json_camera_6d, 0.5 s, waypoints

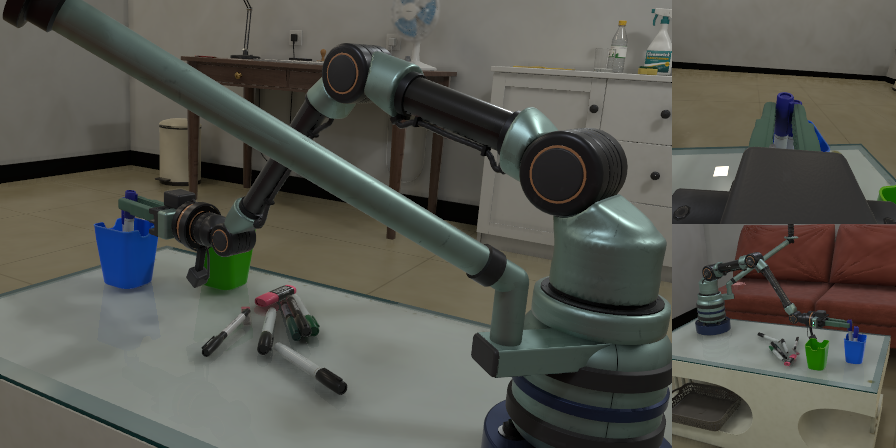R -317 -32 1065, -76 -22 61, 64 -16 75, 16. Camera 385, 6 -97 -24
{"arm": {"position": [-0.317, -0.032, 1.065], "rotation": [0.069, -0.963, -0.259, 0.642, -0.156, 0.751], "gripper": 0.016}}

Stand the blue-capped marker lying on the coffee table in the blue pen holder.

{"arm": {"position": [-0.318, -0.017, 1.070], "rotation": [0.066, -0.965, -0.252, 0.642, -0.152, 0.752], "gripper": 0.000}}
